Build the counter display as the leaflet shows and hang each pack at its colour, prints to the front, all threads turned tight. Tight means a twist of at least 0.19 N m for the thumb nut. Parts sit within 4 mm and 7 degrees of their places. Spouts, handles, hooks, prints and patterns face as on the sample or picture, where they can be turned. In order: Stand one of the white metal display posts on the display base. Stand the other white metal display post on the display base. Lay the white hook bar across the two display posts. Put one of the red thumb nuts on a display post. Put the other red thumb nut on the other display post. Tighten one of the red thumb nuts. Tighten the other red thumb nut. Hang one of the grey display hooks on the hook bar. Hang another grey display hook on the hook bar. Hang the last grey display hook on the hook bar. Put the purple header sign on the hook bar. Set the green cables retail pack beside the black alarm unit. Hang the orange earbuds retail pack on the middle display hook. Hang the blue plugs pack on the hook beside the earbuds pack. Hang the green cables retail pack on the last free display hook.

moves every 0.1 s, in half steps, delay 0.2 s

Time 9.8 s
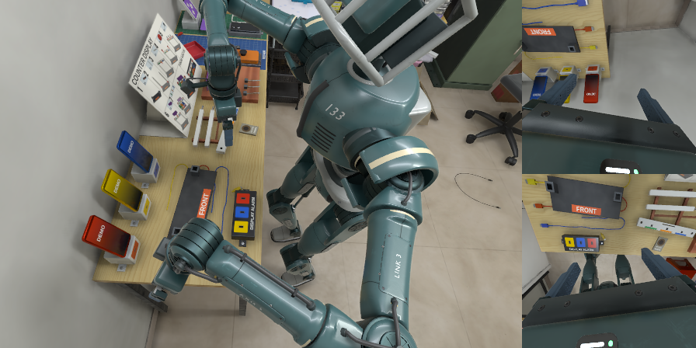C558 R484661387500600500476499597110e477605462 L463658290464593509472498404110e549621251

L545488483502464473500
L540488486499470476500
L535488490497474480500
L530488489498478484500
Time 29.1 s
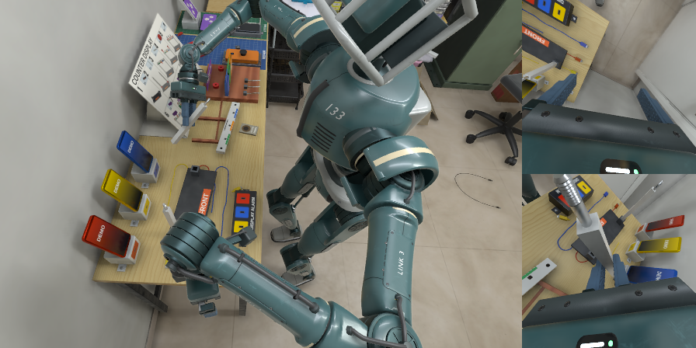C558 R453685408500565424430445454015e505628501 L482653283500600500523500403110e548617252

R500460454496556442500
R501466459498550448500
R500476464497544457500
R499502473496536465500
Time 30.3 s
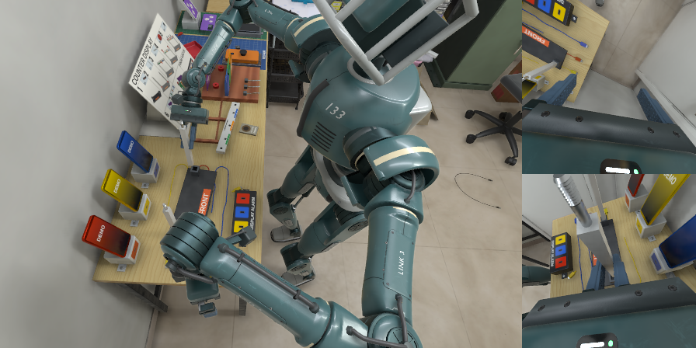C558 R453696394492564423401500510015e495630493 L482653283500600500523500403110e548616252

hold
hold
hold
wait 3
R506506501502500499500
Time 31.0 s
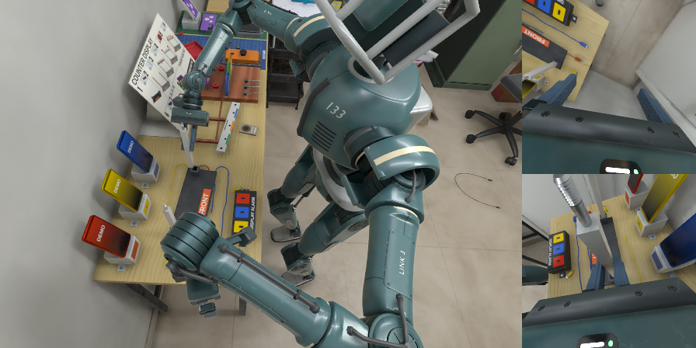C558 R453697394492564424401500510015e495631493 L482653283500600500523500403110e548616251

R510512500
R512516499503500500500
R510520500
R504518499
R503518500
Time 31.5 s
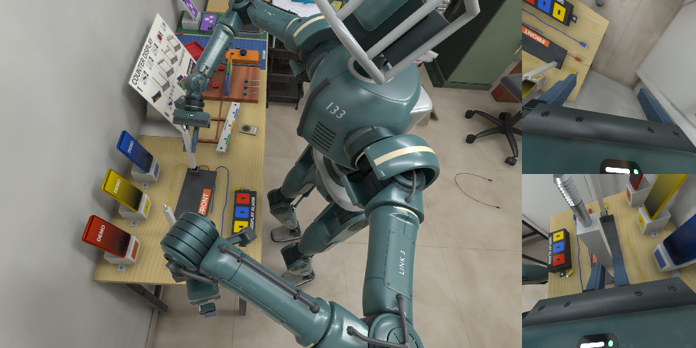C558 R455700393492565425401500510015e494631492 L482653283500600500523500403110e548616251

R500520500
R500526500502500499500
R500528500
R500524500
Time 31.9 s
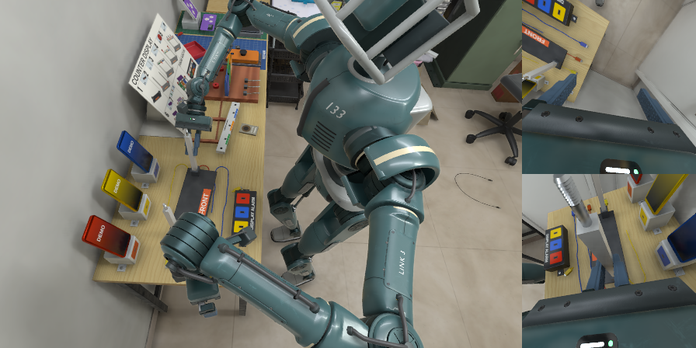C558 R455704393492565425401500510015e494632492 L482653283500600500523500403110e548616251

R501516502
hold
hold
hold
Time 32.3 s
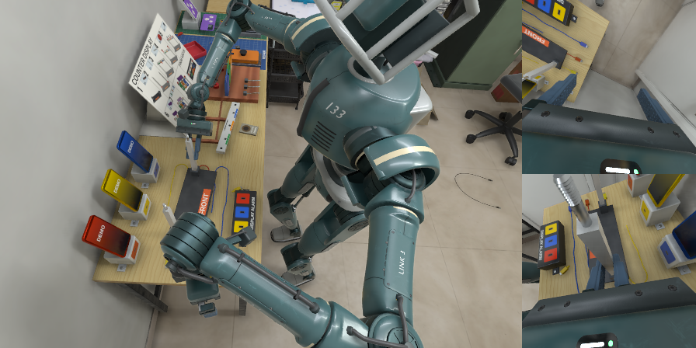C558 R455709393492566425401500510015e493635490 L482653283500600500523500403110e548616251

hold
hold
R500500503
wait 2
R501502502500500500515
hold
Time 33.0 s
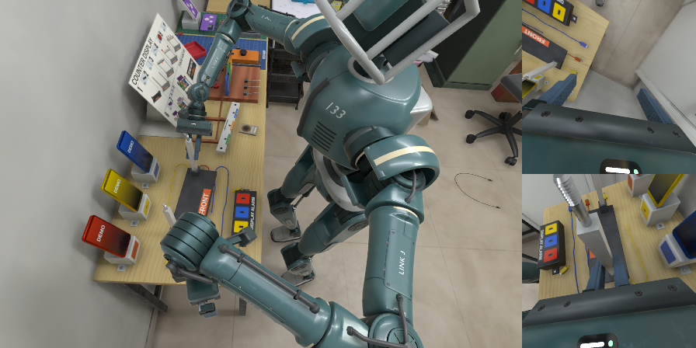C558 R455709393493565425401500510015e493635491 L482653283500600500523500403110e548616251

hold
hold
R500492510
R502476526
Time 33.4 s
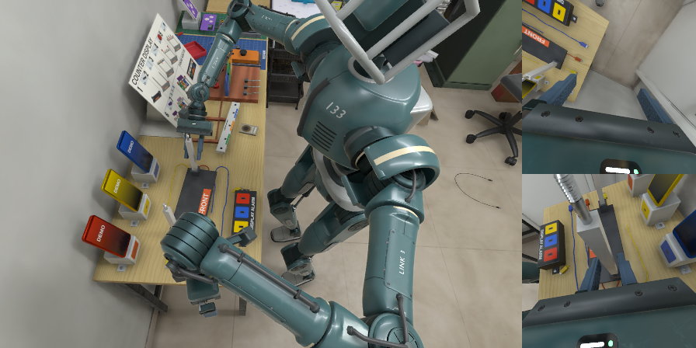C558 R456709394493565425401500510030e493635491 L482653283500600500523500403110e548616252

R505466539501498502500
R509466544501490504500
R511478540502480509500
R516494531501468514500
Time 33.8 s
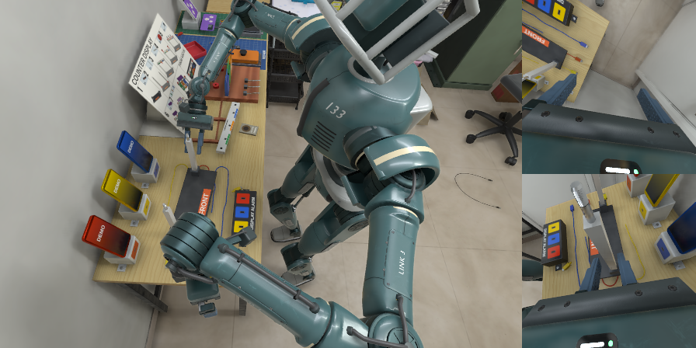C558 R456705398493566425400500510030e497633495 L482653283500600500523500403110e548616252

R521506527503456520500
R525510532504444525500
R527512538505434529519
R529514541505430532500
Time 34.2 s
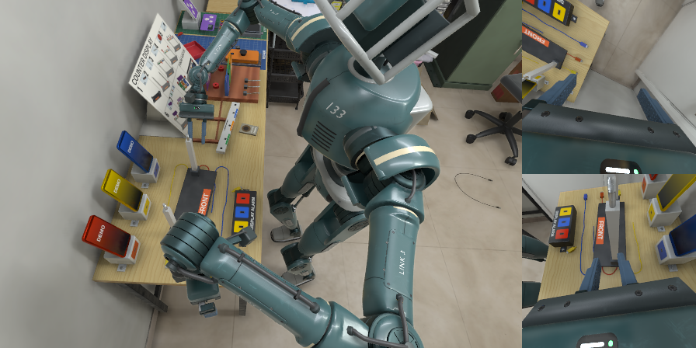C558 R459703406503567425401490487030e502633498 L482653283500600500523500403110e548616251

R530516542504428535500
R529514543504428535500
R527516545506426534500
R527516545506426534500
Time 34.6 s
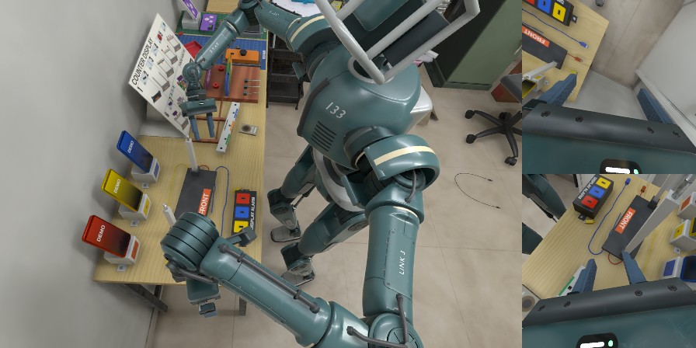C558 R466706416525573436430468436049e502634498 L482653283500600500523500403110e548616251

R526516546505428532500e497490500
R526516546506428534500
R524516547506428534500
R522516548506428534500
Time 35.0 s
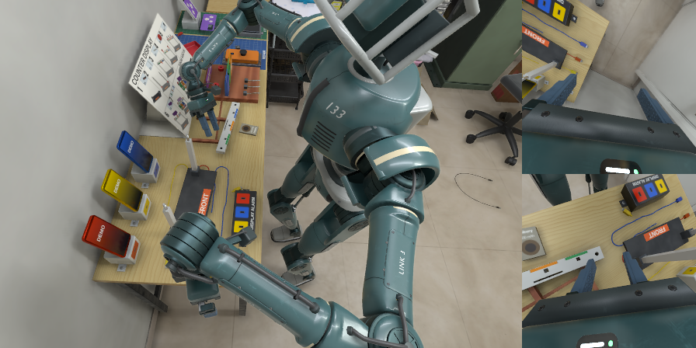C558 R471709424535581453474460412049e501633498 L482653283500600500523500403110e548616251

R521516547505428532500
R520516545505428532500
R518516546506428534500
R518514546506428534500
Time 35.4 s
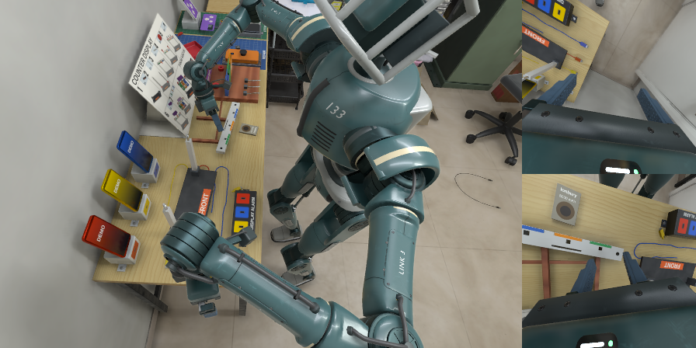C558 R476712434533591475533464413049e504632500 L482653283500600500523500403110e548616252

R517514545505430532500
R515514542506432531500
R513512536504440528500
R511508530503450523500
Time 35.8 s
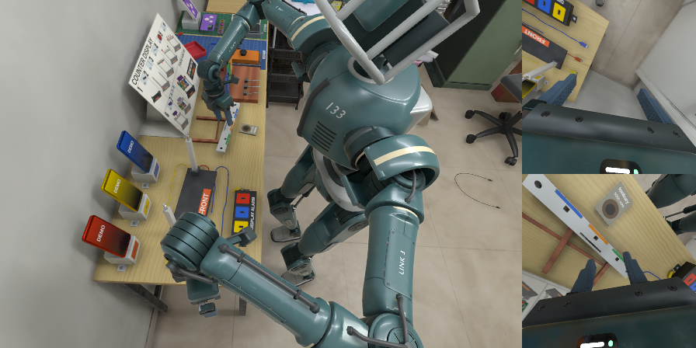C558 R480715445516599494584483448049e512631505 L482653283500600500523500403110e548616252

R507510522504462518500
R504514515503476510500
R503518508501488504500
R502520503
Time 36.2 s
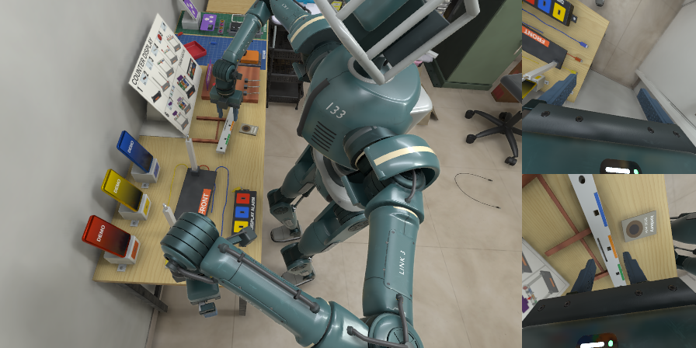C558 R482718451502600500598498479049e518629508 L482653283500600500523500403110e548616252

R500514500
R499506498500500500500
hold
hold
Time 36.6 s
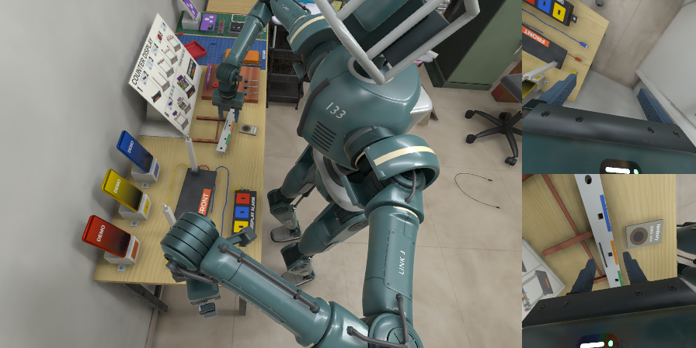C558 R483721452500600500598500482049e518630507 L482653283500600500523500403110e548616252

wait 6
R497506500
R497514500
R499528498
R499538498
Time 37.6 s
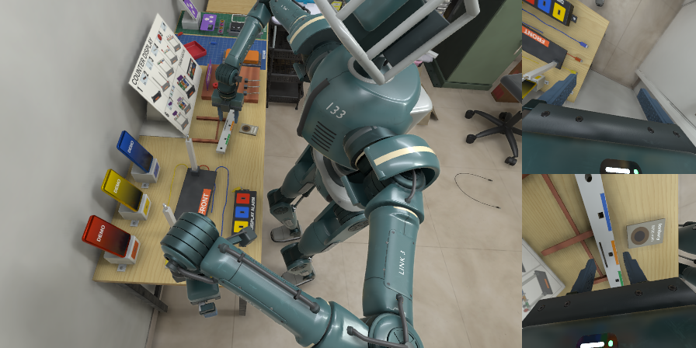C558 R482722451500600500598500483049e517630507 L482653283500600500523500403110e548616252

R498540497501498502500e476508488
R499536498
R497522500
R500512500
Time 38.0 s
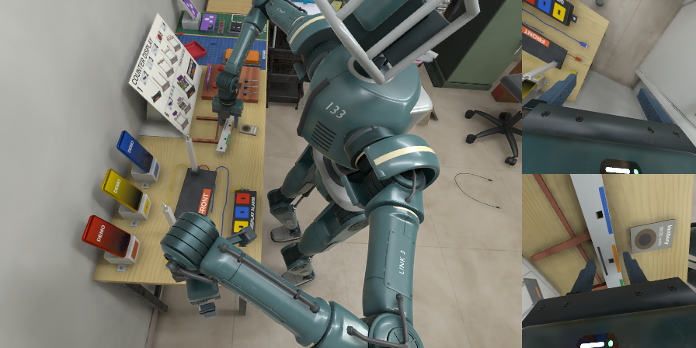C558 R482729451500600501599500483049e513632505 L482653283500600500523500403110e548616252

hold
hold
R500500500500500500460
R500500500500500500460
